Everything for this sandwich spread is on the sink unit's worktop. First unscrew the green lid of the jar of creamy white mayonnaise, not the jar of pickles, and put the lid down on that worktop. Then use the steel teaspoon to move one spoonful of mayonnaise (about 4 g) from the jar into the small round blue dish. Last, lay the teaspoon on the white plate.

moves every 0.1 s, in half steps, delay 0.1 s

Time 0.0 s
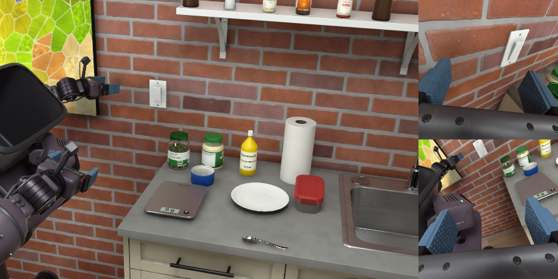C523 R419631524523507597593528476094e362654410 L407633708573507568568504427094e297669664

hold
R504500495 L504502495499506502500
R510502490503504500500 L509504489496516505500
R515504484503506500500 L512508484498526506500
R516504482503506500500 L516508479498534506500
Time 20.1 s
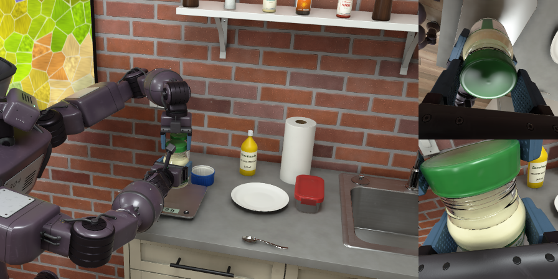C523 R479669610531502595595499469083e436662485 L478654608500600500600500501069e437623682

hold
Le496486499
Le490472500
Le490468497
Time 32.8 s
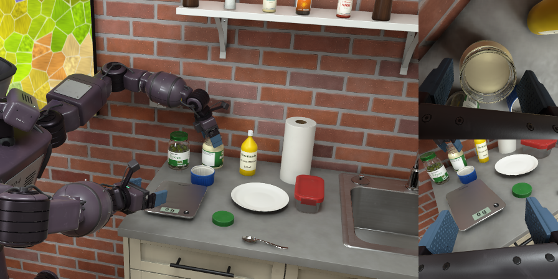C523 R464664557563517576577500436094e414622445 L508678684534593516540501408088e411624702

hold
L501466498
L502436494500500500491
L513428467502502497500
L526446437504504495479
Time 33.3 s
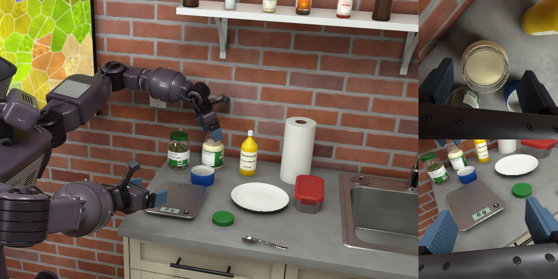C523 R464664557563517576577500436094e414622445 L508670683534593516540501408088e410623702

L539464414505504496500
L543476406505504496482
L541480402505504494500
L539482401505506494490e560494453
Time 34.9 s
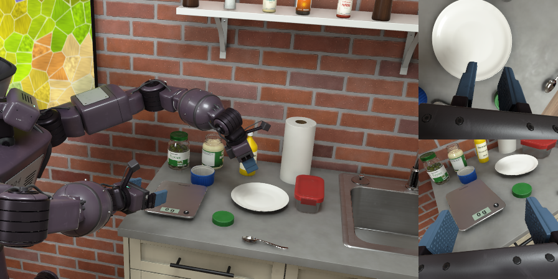C523 R464664557563517576577500436094e414622446 L540668602547588510512505401032e454627658

L526536401497520498500
L527536400497520498500
L527536400498520496500
L526536401498520496500e518524418
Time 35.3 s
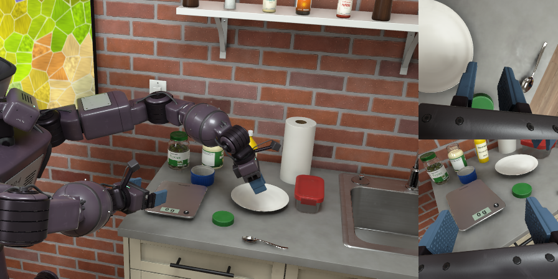C523 R464664557563517576577500436094e414622446 L546676582549587501498503400032e461633642

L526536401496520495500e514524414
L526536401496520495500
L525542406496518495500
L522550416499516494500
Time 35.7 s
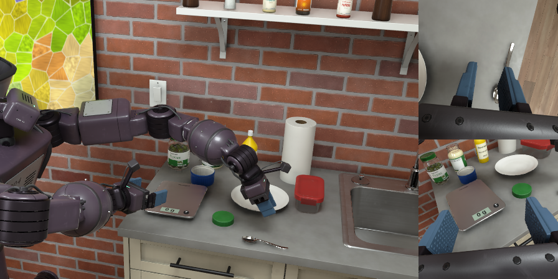C523 R464664557563517576577500436094e414622445 L552684561551586493483501401032e464638624

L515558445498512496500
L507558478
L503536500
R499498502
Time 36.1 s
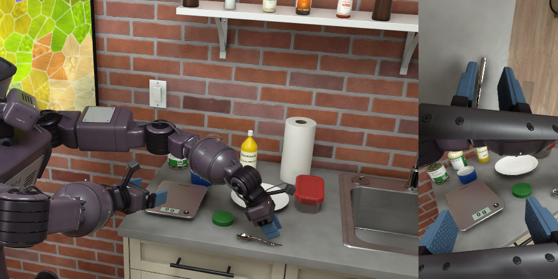C523 R464664557563517576577500436094e414622445 L555695552552585488477501403032e464647611

L500500500
hold
L498502503
L479502517
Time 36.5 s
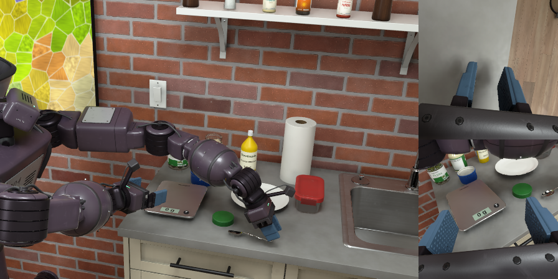C523 R464664557563517576577500436094e414622446 L555696552552585488477501403032e464648611

L459506534500502500500
L451514543500504500500
L453522537
L471528521
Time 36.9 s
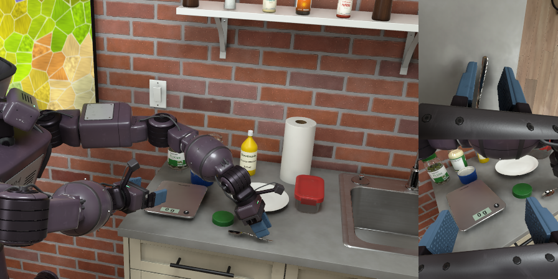C523 R464664557563517576577500436094e414622445 L547698558552584488475501403032e464646623

L488528509
R500500500 L499526502
L500522500
hold
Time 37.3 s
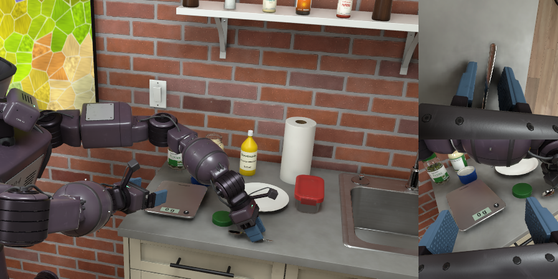C523 R464664557563517576577500436094e414622446 L544703560552584487475501403032e464647629

hold
hold
L500514500502500501468
hold
hold
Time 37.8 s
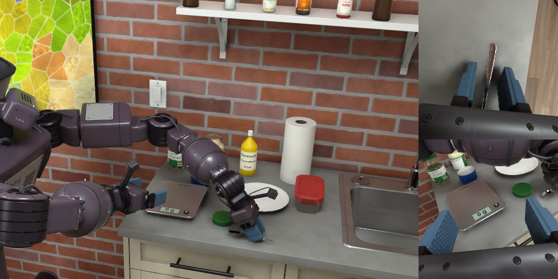C523 R464664557563517576577500436094e414622445 L544703560552584487475501403032e464648628

hold
hold
hold
hold
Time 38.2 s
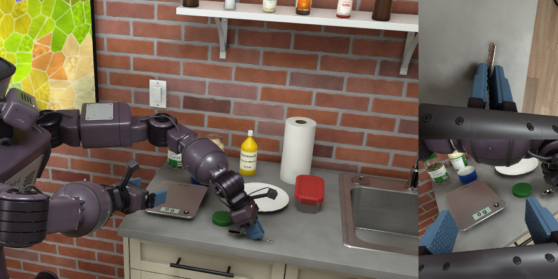C523 R464664557563517576577500436094e414622445 L544703559552584487475501403006e464648628

L503514502
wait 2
L498488503
L489464504502502501500
L461456505500506500500
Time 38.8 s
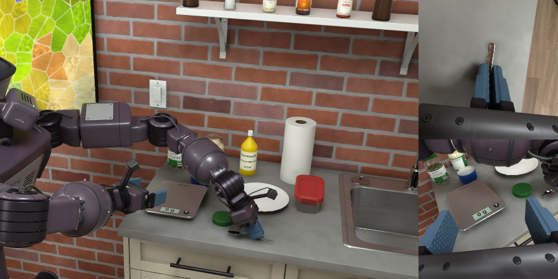C523 R464665557563517576577500436094e414622445 L544703560552585488475501403004e464647629

L428466507498508499500
L409492513500510500500e488474561
R503504500500502500500 L409504513502510501500e487478559
R503504500 L407506512502510501500e487484553
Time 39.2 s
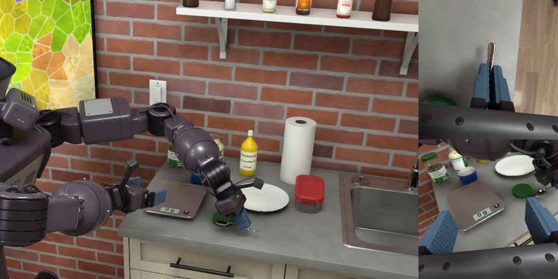C523 R464664557563517576577499436094e414622445 L532695561552584485470501405004e462641639

L406500510499510502500e486486550
L406500513499510502500e484488546
L412508512500510500500e486494540
L437524506500508500500
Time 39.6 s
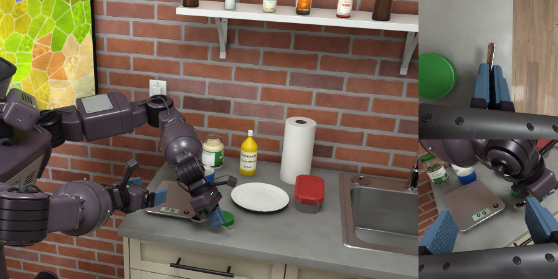C523 R464664557564517575577499436094e414622446 L512695563551584481463501407004e459638650

L464538505
L486540502
L496530499502502501526
L498516499
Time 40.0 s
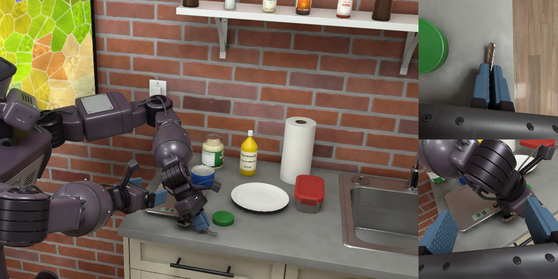C523 R464664557564517575577499436094e414622446 L503701564550584479460501408004e458640653

L500506500500500500500
hold
hold
hold
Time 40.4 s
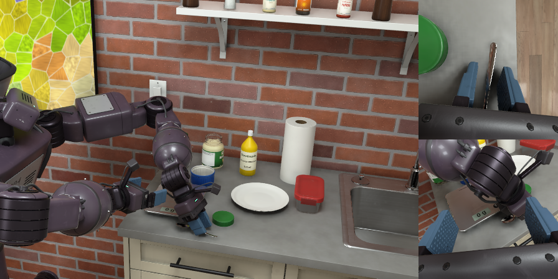C523 R464664557564517575577499436094e414622446 L503703564550584479460501408030e458641653

L501504496500500503500
L501500498504500511500
L501496498510500520500
L501492498513500528500
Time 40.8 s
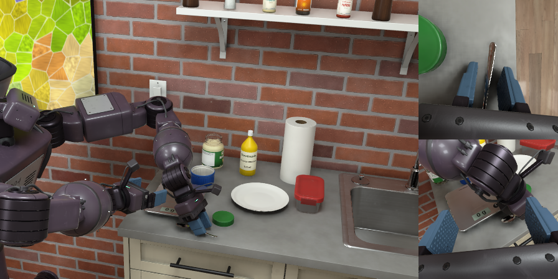C523 R464664557564517575577499436094e414622446 L503703564547586480460501408030e458641653

L500490500517500534500
L499494502517500534500
L499500502517500534500e510492462
L500500500516498535500
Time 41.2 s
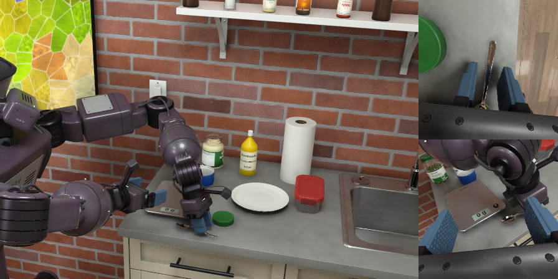C523 R464664557564517575577499436094e414622446 L503701564527596490460501409030e460639647

L500496500517498536500
L499498502517500536500
L499500502517500534500
L499500502517500534500
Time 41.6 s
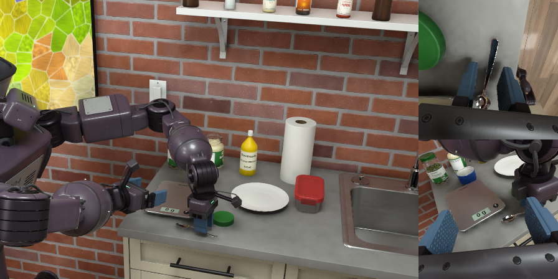C523 R464664557564517575576499436094e414622446 L503701564501600501460501408030e462639638

L497498500515500532500
L499498502512500527500
L499498502510500520500
L500500500506500512500
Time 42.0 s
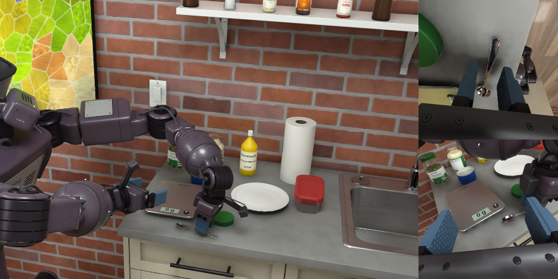C523 R464664557564517575576499436094e414622446 L502700564478597511460501408030e464641629

hold
hold
hold
L499512502
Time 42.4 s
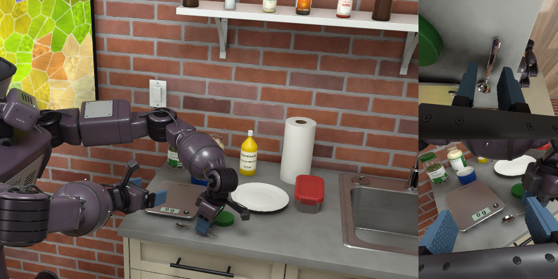C523 R464664557564517575577499436094e414622446 L502700564473595513460501408030e464642626

L496524502500498500500
L496526502
L500518500
L500510500
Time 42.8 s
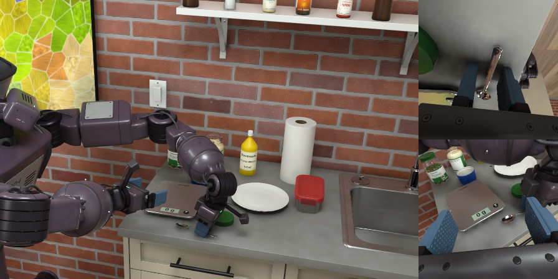C523 R464664557564517575577499436094e414622446 L502704564473595513461501408030e464644627

L500510500501500498470
hold
hold
hold
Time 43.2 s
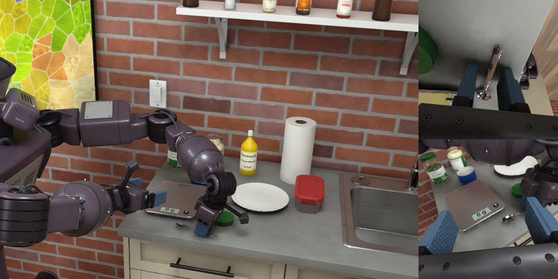C523 R464664557564517575577499436094e414622446 L502704564474596512460501408026e464644627

hold
hold
hold
hold
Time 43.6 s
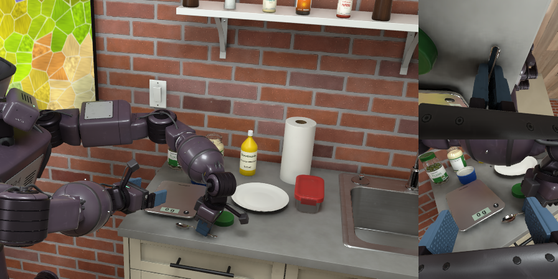C523 R464664557564517575577499436094e414622446 L502704564474596512460501408006e464644627

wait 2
L501474506
L503442512501498498500
L505418539502496491500
L502424570502492484500
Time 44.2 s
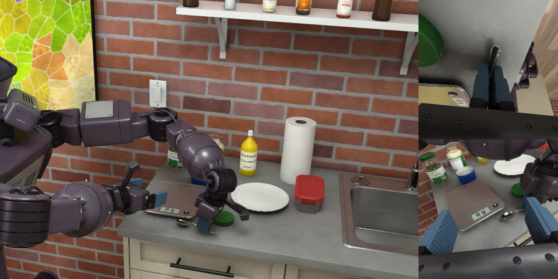C523 R464665557563517575577500436094e414622446 L502699565474596513461502408005e464641628

L506438591502490481500
R502504501 L508450597502490481500e472452592
L508450597503490480500
L507446599503488477500
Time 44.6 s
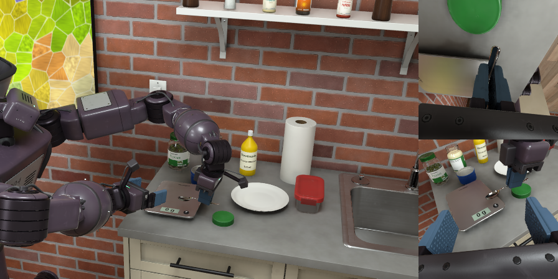C523 R464664557564517575576499436094e414622446 L503685582485598513467508406005e459631645

L505448601502488478500
L508452600500488480500
L509452599502490478500
L507448599502490478500
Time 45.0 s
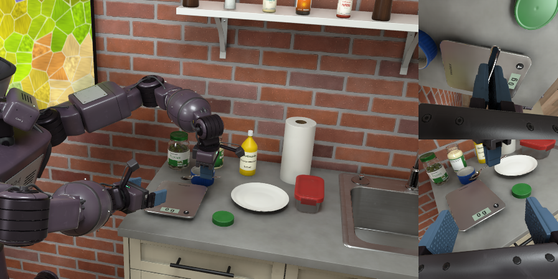C523 R464664557563517575577499436094e414622446 L503674603500599514477513404005e450624664

L507450599499490479500
L511452600497490478500
L515456601497492478500e440486565
L517456602496492476500e438488560
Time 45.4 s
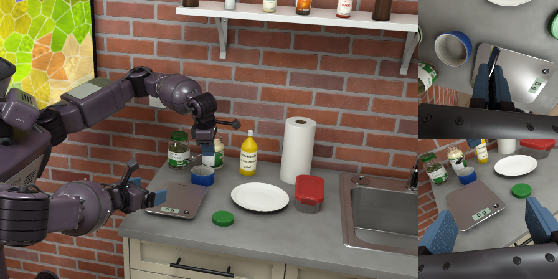C523 R464664557563517575577499436094e414622446 L505664624515598514487516402005e438620679

L520458602496492476500e439496556
L523460601494494475500e439500552
L527466602491496475500e440502547
L531472603490498474500e442502541
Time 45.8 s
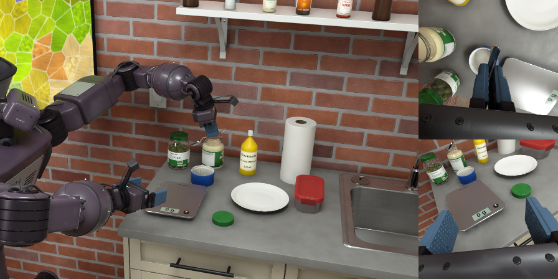C523 R464664557564517575577499436094e414622446 L508655645531594512494515401005e425619691

L539478604488500473500
L544482600488502473500
L544484600487504472500
L542488596487504475500
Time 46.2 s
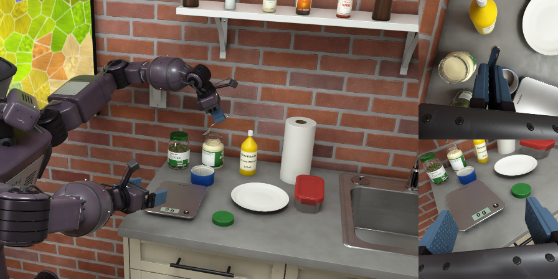C523 R464664557564517575577499436094e414622446 L515650667548587505497508400005e414620698

L532506573490502480500
L521524544493502487500
L510522520
hold
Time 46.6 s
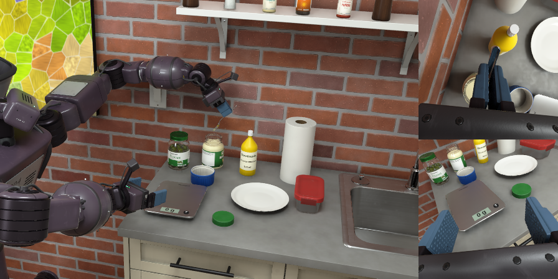C523 R464664557564517575577499436094e414622446 L521650683561579498495501400005e409621702

hold
L500500497
hold
hold
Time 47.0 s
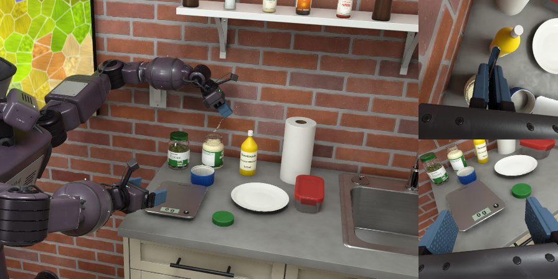C523 R464664557564517575577499436094e414622446 L522651684562579498495501400005e409621702

L501502498
hold
L501502498
hold
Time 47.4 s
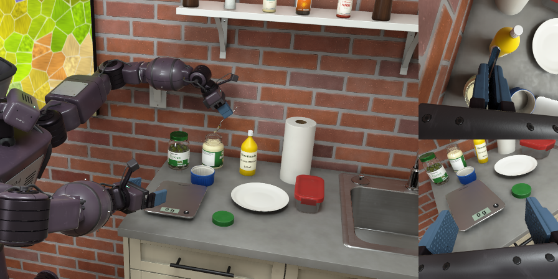C523 R464664557564517575577499436094e414622446 L522651683562579498495501400005e409621702

hold
hold
L494518501500500497500
L490536503501500496500
L489546504499500494500
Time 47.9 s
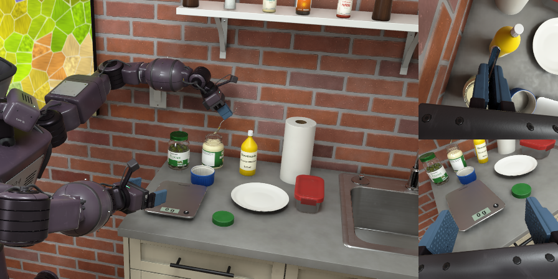C523 R464664557564517575577499436094e414622446 L521654683562578498495501400005e409622702

L489544504499500494500
L488544503498500496500
L489540501498500496500
L492532501500500497500
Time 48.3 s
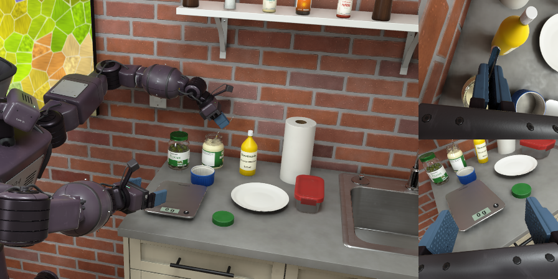C523 R464664557564517575577499436094e414622446 L519663684565576497495501400005e405622704

L494524501
L496520499501500498500
L496520499
L497516500499500507500
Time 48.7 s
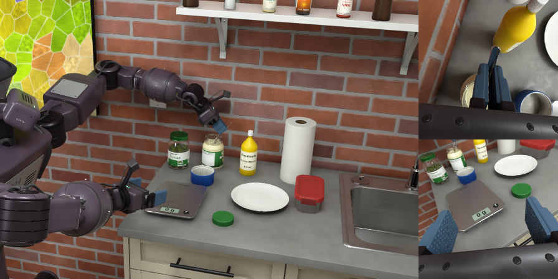C523 R464664557564517575577499436094e414622446 L518668684566575498495501400005e404623704

L499510502501500518500
L503508500503500525500
L506504499503500528500
L510496500502500530500
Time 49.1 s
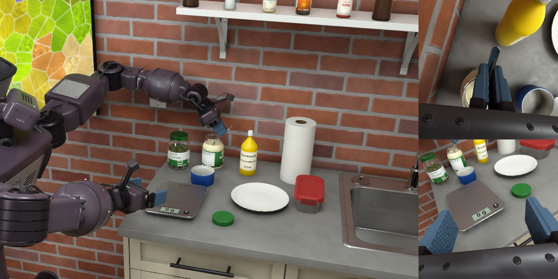C523 R464664557564517575576499436094e414622446 L518671684556583498495501400005e407623703

L516488499502500527500
L517484498502500527500e546498470
L517486498502500527500e553496468
L516486499503500528500e554496463
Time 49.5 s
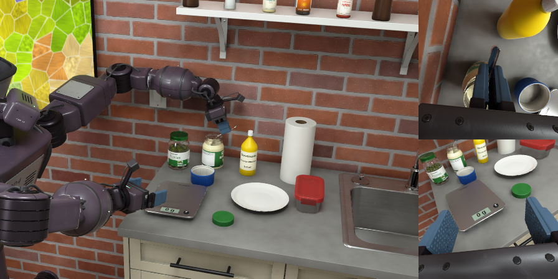C523 R464664557564517575576499436094e414622446 L521668684538592499495501400005e417624699

L516492499504500531500
L516494499504498531500
L513496500504498531500
L510496500504500531500
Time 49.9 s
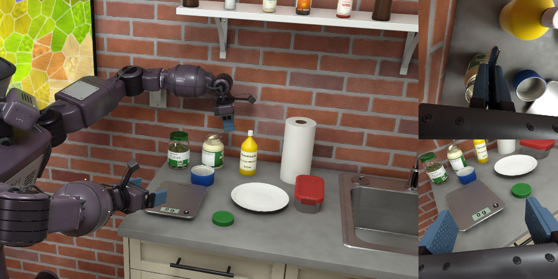C523 R464664557564517575576499436094e414622446 L524666684517598500495501400005e428624690

L510498500503500532500
L511500499503500532500
L508502499502500530500
L506502499503500525500
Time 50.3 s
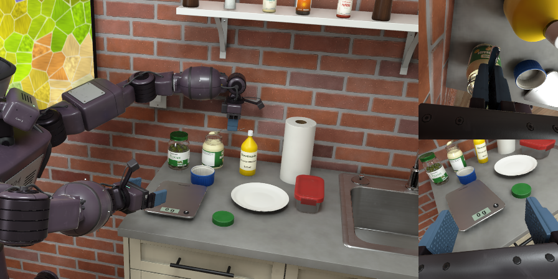C523 R464664557564517575576499436094e414622446 L526666684494600501495501400005e441626678

L503500500502500520500
hold
hold
L500500503
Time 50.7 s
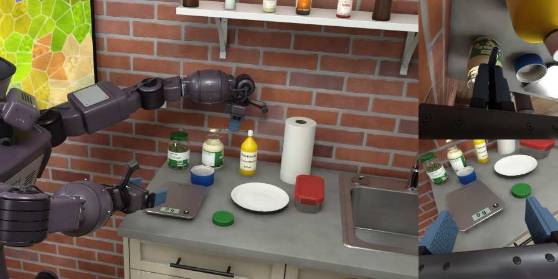C523 R464664557564517575577499436094e414622446 L526666683483599502495501400005e449628667

hold
L501502498
hold
hold
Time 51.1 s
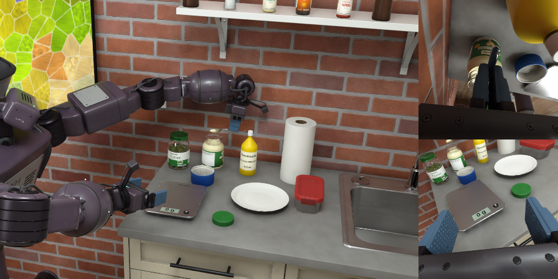C523 R464664557564517575577499436094e414622446 L526666683483599502495501400005e449628667

hold
hold
L500500500
L498496496500496500500
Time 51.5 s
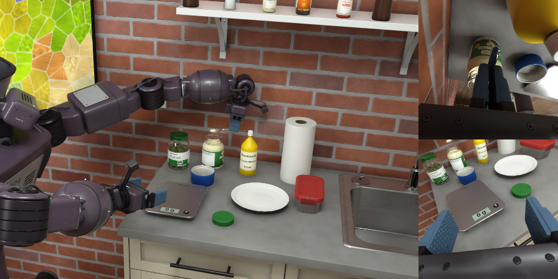C523 R464664557564517575577499436094e414622446 L526666684483599502495501400005e449628667

L492488484502486497500
L488480473502476494500
L485476468502468491500
L483478464500466490500
